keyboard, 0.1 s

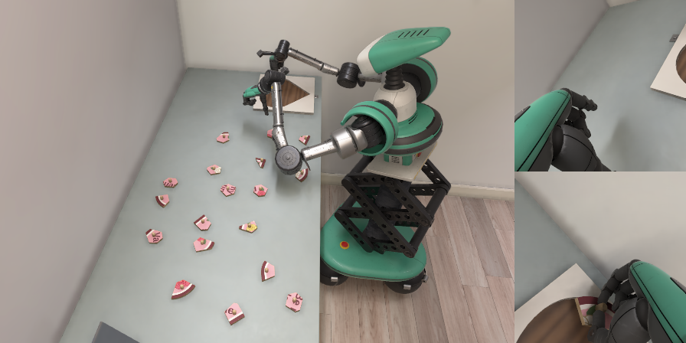R 87 1080 1787, -1 100 -1, -15 0 99, 2, tips 17 34 107, 19 57 108, 6 45 66, -10 42 59, -21 41 53. L -4 1009 1406, 0 100 1, 80 0 -60, 72, tips 15 12 123, 15 -106 124, 6 -44 74, -10 -40 66, -21 -38 60. Base. Camera 1942, 0 70 71, 100 0 0

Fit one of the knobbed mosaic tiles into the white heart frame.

R> a1 f5 i1 e1 x2 L> x1
